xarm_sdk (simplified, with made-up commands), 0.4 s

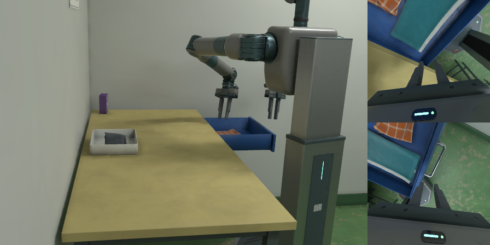R 524 -269 157, -14 14 -98, -2 -99 -14, 34. L 537 80 180, -27 27 -92, -86 -51 10, 34. Base. Camera -1405 1278 708, 87 -42 -24, -43 -90 4
right.set_servo_cartesian([524.1, -269.1, 156.7, -172.0, 8.0, 0.1])
right.set_gripper_position(227)
left.set_servo_cartesian([537.4, 79.7, 180.2, 173.7, 21.8, -61.8])
left.set_gripper_position(225)
base.move(0.0, 0.0, 0.0)

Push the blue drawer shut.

right.set_servo_cartesian([556.7, -335.5, 114.4, -171.7, 0.4, -14.8])
left.set_servo_cartesian([536.4, 69.5, 262.0, 177.2, 10.1, -60.8])
